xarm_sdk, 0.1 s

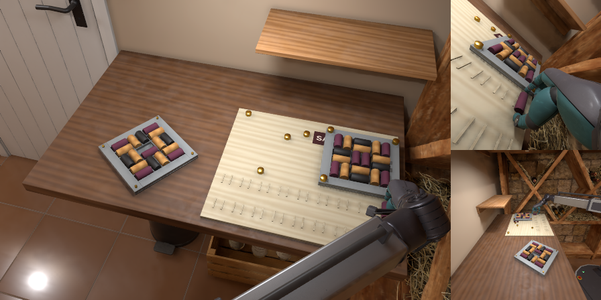R 580 -681 891, 12 -2 -99, 96 -25 13, 31, tips 15 13 122, 15 82 123, 6 36 86, -9 31 78, -18 32 70. Base. Camera 42 -300 1725, 66 1 -75, 1 -100 0
arm.set_servo_cartesian([580.2, -681.5, 891.4, 172.7, -0.5, 75.4])
arm.set_gripper_position(279)
arm.move_thumb(15.0, 13.4, 122.1)
arm.move_index(15.4, 81.8, 122.7)
arm.move_middle(6.2, 36.1, 86.3)
arm.move_ring(-8.7, 31.4, 78.4)
arm.move_little(-18.4, 31.7, 70.1)
base.move(0.0, 0.0, 0.0)

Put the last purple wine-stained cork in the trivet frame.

arm.set_servo_cartesian([580.3, -681.3, 891.0, 172.7, -0.5, 75.4])
arm.set_gripper_position(274)
arm.move_thumb(15.0, 14.3, 122.1)
arm.move_index(15.3, 78.8, 122.7)
arm.move_middle(5.9, 35.7, 85.6)
arm.move_ring(-8.9, 31.4, 77.7)
arm.move_little(-17.6, 31.7, 69.9)
